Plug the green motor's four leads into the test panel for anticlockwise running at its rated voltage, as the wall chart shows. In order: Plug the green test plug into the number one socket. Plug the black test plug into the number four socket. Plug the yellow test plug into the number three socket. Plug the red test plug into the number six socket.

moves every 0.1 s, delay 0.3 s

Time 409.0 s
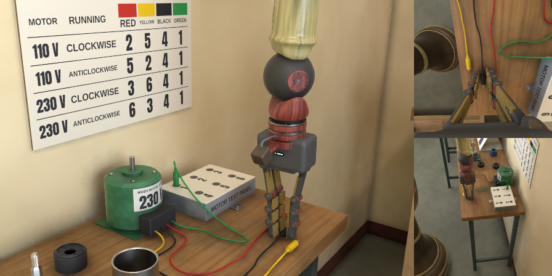C517 R534597437503600506420499560011e548425422

hold
hold
hold
hold
hold
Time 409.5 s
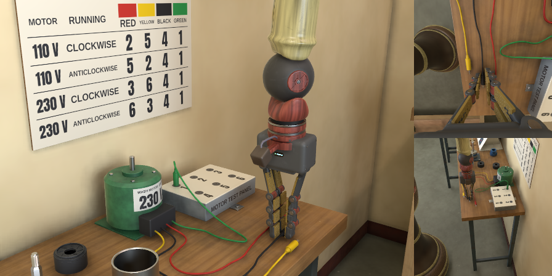C517 R534597437503600506420499560010e548425422

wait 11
R503497499499501501500
R503491499498502504500
R502486500496504508500e511489508
R501483502495505510500
R501481503494506512500
R499479505493507514500e522486523
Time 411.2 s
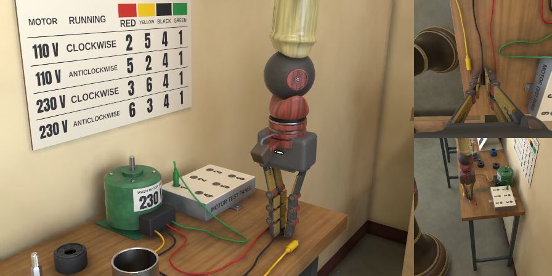C517 R534595437500600504421497561010e550422423

R495482504488508518500e528491527
R494481503486510521500e535494529
R489469506485511524500e539489528
R491476506487510521500e532499523
R486483511491509518500e524508517
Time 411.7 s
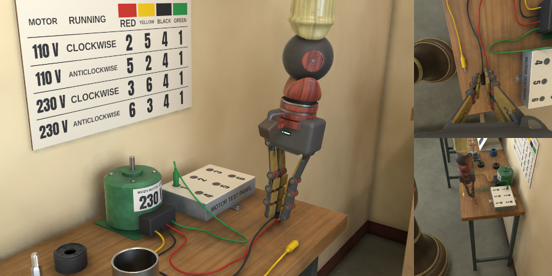C517 R531586442477597498430485570010e559416431

R483485512491509518500e522511516
R481486514491509518500e521515514
R482488515492509518500e521520511
R482489516492509518500e528511440
R482490516492509518500
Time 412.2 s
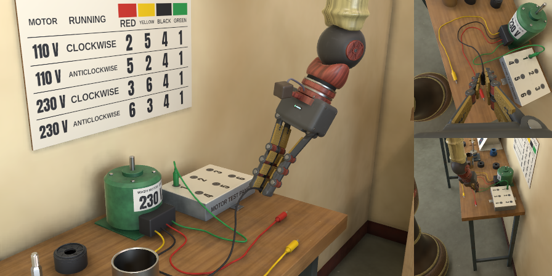C517 R523577446446583487449480584010e573417440

R479489516490510520500e515533509
R480490517490510521500e506534519
R481499515492509518500
R481500515492510518500e495539521
R482501512492510518500e491541521
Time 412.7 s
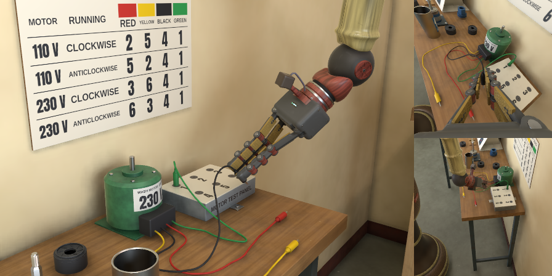C517 R514573454422561487469480593010e581430443

R484503510492510518500
R485505509492509518500e486547521
R486507509492509518500
R488507508492510518500e495531481
R491512504492510517500e494536485
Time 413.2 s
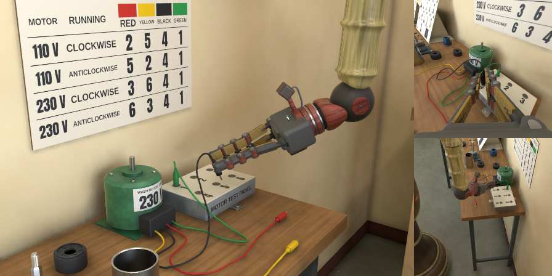C517 R505574460407536493487486598010e577448453

R493507501492508517500e491534494
R496506500492505513500e491525502
R499508501494502507500e498514498
Re503504494
Re506495492
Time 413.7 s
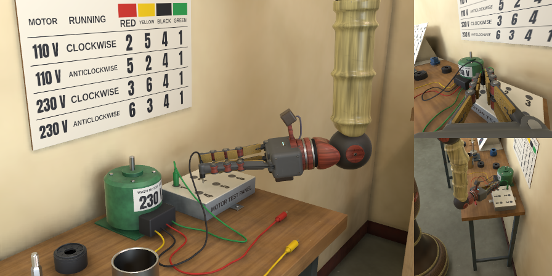C517 R499577463400508505505495600010e570467457

R501501498e506494492
Re507494492
Re507494491
Re508495491
Re498506502
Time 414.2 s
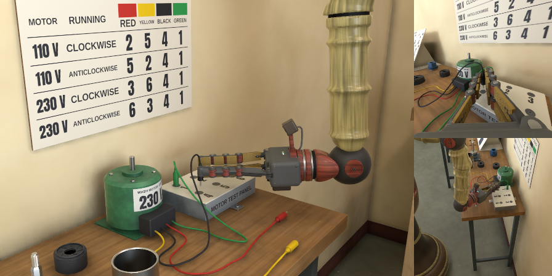C517 R499578463400506506506496600010e569470458

R501498500497499502500e498507502
R501498500500500500500
hold
hold
hold
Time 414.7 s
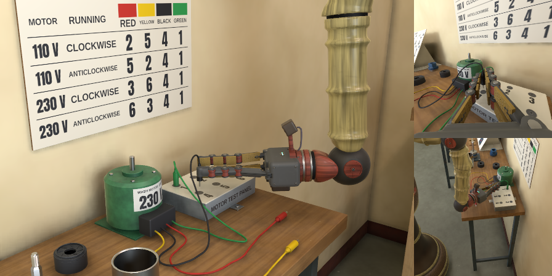C517 R499579463400506506506497600010e568471458

hold
hold
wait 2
R501499498500504501500
R501499497501507501500
R501500496501509501500
